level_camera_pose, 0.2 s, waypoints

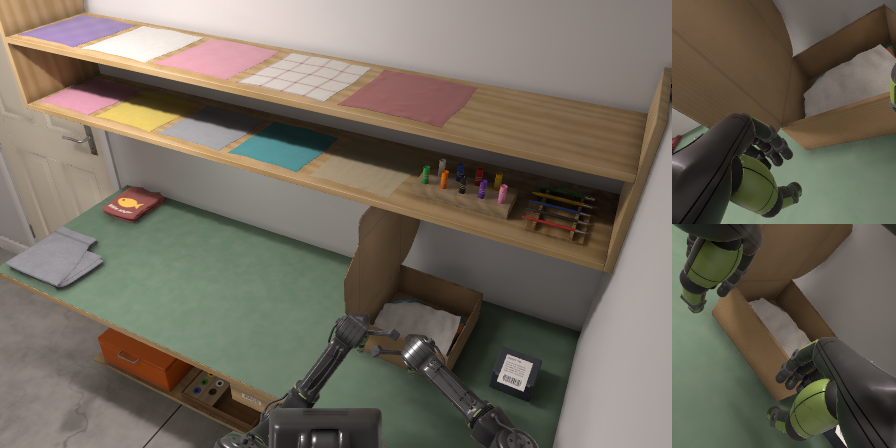R 206 1195 1031, 7 99 11, 13 -12 98, 28, tips 14 26 124, 21 69 125, 4 69 125, -12 69 122, -27 71 109. L 75 1190 1107, 4 99 15, -11 15 -98, 28, tips 15 -26 124, 21 -68 126, 4 -68 126, -13 -69 121, -28 -71 109. Base. Camera 1384, 0 58 82, 100 0 0
R552799508507599511513488598028t500500500i500500500m500500500r500500500l500500500 L519798527504599515489515402028t500500500i500500500m500500500r500500500l500500500 B500500500

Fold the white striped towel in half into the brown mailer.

L519798527504599514489515402027 B494501501
